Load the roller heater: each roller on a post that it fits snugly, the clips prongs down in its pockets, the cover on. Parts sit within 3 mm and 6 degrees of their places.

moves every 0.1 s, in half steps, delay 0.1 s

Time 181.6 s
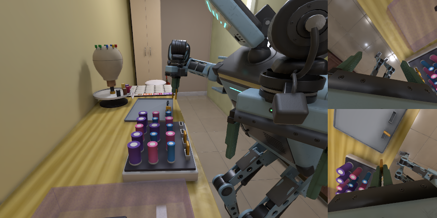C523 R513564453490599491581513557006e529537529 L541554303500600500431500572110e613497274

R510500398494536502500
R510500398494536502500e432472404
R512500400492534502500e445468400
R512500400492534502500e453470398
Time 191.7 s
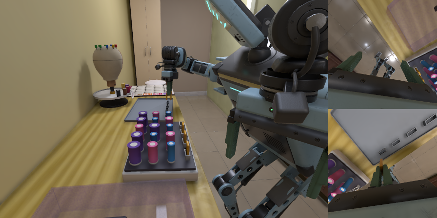C523 R506570472496600496546506589007e543542539 L541554303500600500431500572110e613497274

R509466451494534502500
R513480443494534502500
R516494438494534502500
R515500436494536502500
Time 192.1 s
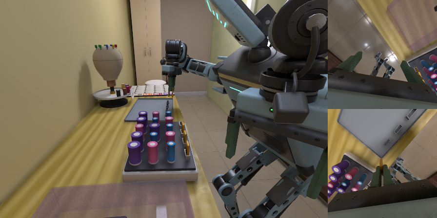C523 R509563460493599493567510574007e534538533 L541554303500600500431500572110e613497274

R513500437494536502500
R513500437492534502500
R513500437492534502500e460484460
R515500436494536502500e457476451
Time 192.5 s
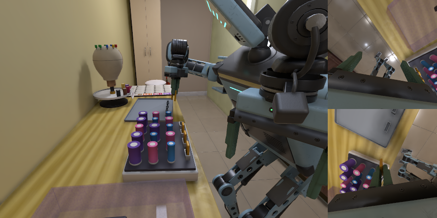C523 R512563446489599490584515553007e524536525 L541554303500600500431500572110e613497274

R516500438494536502500
R515500436492534502500
R514502439494534502500
R514504439494534502500
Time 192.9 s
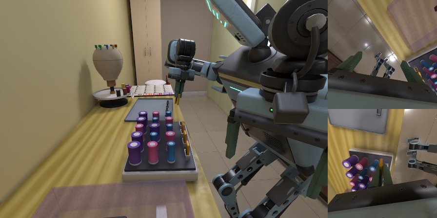C523 R515563432484598489594518528007e515532513 L541554303500600500431500572110e613497274

R514512439492534502500
R512534446494532502500e474492443
R511556455496528501500
R508558472496516501500
